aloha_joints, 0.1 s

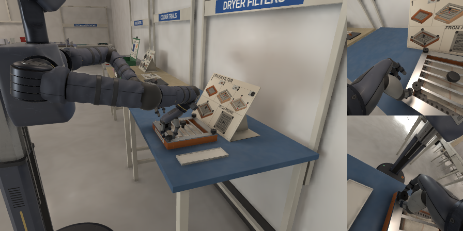R joints 78 3 -93 46 112 -104 -131, 521 -34 920, 0 0 -100, -100 8 0, 12, tips 15 28 123, 15 66 125, 7 45 63, -10 43 56, -22 42 51. L joints 92 49 -116 120 34 -76 145, 542 208 951, 31 -28 -91, -65 -76 1, 28, tips 15 -17 124, 15 -76 125, 6 -44 74, -10 -40 66, -21 -39 60. Torso joints 745. Base. Camera 265 -953 1388, 27 90 -36, 96 -29 0
[1.601, 0.847, -2.030, 2.089, 0.586, -1.327, 2.537, 0.29, 0.015, -0.017, 0.124, 0.015, -0.076, 0.125, 0.006, -0.044, 0.074, -0.010, -0.040, 0.066, -0.021, -0.039, 0.060, 1.364, 0.058, -1.628, 0.808, 1.951, -1.811, -2.282, 0.13, 0.015, 0.028, 0.123, 0.015, 0.066, 0.125, 0.007, 0.045, 0.063, -0.010, 0.043, 0.056, -0.022, 0.042, 0.051, 0.745, 0.000, 0.000, 0.000]

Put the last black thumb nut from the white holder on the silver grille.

[1.482, 0.939, -1.994, 2.149, 0.306, -1.227, 2.680, 0.29, 0.015, -0.018, 0.124, 0.015, -0.076, 0.125, 0.006, -0.044, 0.074, -0.010, -0.041, 0.066, -0.021, -0.039, 0.060, 1.363, 0.057, -1.629, 0.807, 1.949, -1.810, -2.283, 0.00, 0.017, 0.052, 0.115, 0.019, 0.041, 0.115, 0.007, 0.044, 0.063, -0.011, 0.042, 0.056, -0.021, 0.042, 0.051, 0.746, 0.000, 0.000, 0.000]
